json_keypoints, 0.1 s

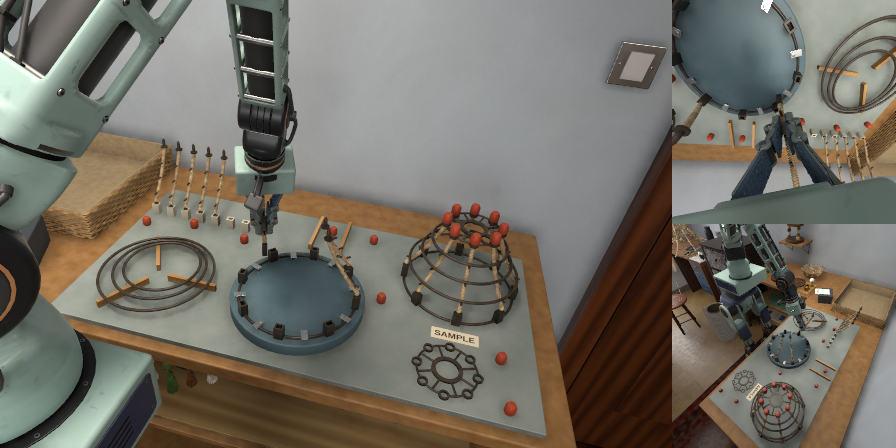R 533 -55 158, 31 13 -94, -42 91 -1, 7. Base. Camera -164 -320 686, 81 15 -57, 23 -97 8
{"arm": {"points": [495.9, -71.0, 271.6, 538.1, -67.6, 158.5, 526.9, -43.0, 158.3]}, "base": [0.0, 0.0, 0.000]}

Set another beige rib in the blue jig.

{"arm": {"points": [461.0, -120.8, 276.6, 500.1, -108.8, 163.3, 489.8, -91.6, 163.4]}, "base": [0.0, -0.1, 0.000]}
